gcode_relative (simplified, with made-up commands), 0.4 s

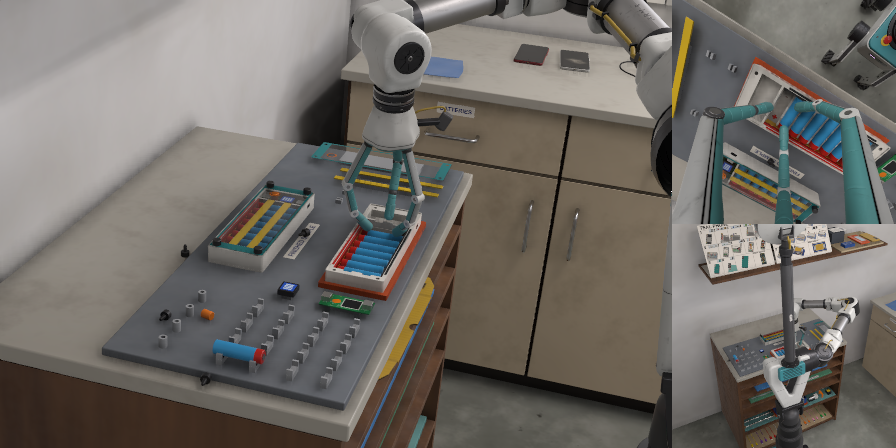R 488 -290 46, 1 -13 -99, -5 99 -13, 38, tips 0 -26 199, 22 13 199, -22 12 199. Base. Camera 109 1169 757, 27 -86 -43, -94 -33 7

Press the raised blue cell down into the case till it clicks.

G91 G1 X6.6 Y43.4 Z27.2 A0.7 B-0.1 C0.0 S38.3
M100 (index) 0.9 0.1 0.4
